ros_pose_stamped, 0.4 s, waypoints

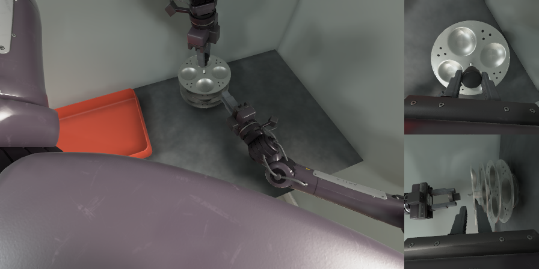R 490 69 884, 69 73 -2, -1 -1 -100, 17. L 572 173 945, 5 -2 -100, 100 -7 5, 34. Base. Camera 114 20 1368, 41 14 -90, 33 -94 0
right_pose: {position: {x: 0.4901, y: 0.0690, z: 0.8837}, orientation: {x: -0.663, y: 0.264, z: -0.259, w: 0.650}}
right_gripper: {position: 0.0168}
left_pose: {position: {x: 0.5725, y: 0.1726, z: 0.9452}, orientation: {x: 0.732, y: 0.680, z: 0.010, w: 0.026}}
left_gripper: {position: 0.0344}
base: {forward: 0.0000, left: 0.0000, turn_left: 0.000}

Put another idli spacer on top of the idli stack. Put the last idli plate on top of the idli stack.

right_pose: {position: {x: 0.4863, y: 0.0651, z: 0.8840}, orientation: {x: -0.664, y: 0.264, z: -0.259, w: 0.650}}
left_pose: {position: {x: 0.5725, y: 0.1732, z: 0.9291}, orientation: {x: 0.645, y: 0.764, z: 0.001, w: 0.000}}
left_gripper: {position: 0.0000}
base: {forward: 0.0000, left: -0.0001, turn_left: 0.000}
